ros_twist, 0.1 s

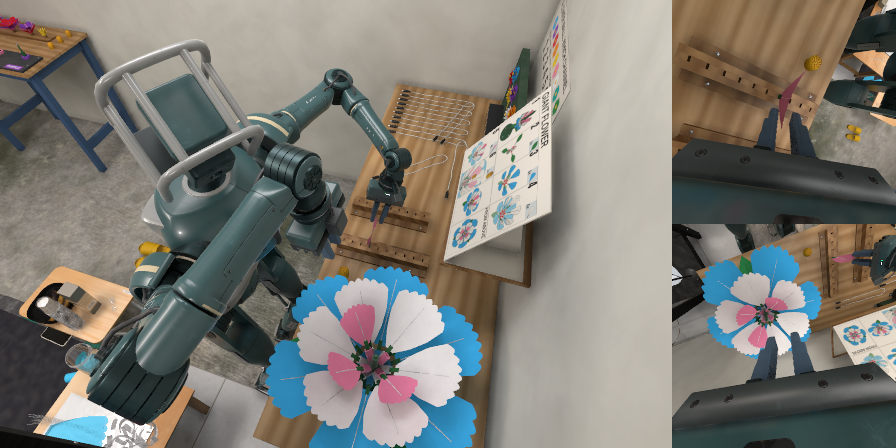R 327 -95 1319, 17 11 -98, 11 99 13, 20. L 353 270 940, -15 -33 -93, -97 -13 21, 17. Base. Camera 453 -434 1877, -19 56 -81, 96 28 -3

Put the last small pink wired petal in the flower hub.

right_twist: {linear: {x: 0.000, y: 0.000, z: 0.000}, angular: {x: 0.00, y: 0.00, z: 0.00}}
right_gripper: {position: 0.020}
left_twist: {linear: {x: -0.006, y: -0.015, z: -0.058}, angular: {x: 0.00, y: 0.00, z: 0.00}}
left_gripper: {position: 0.017}
cmd_vel: {linear: {x: 0.000, y: 0.000}, angular: {z: 0.00}}
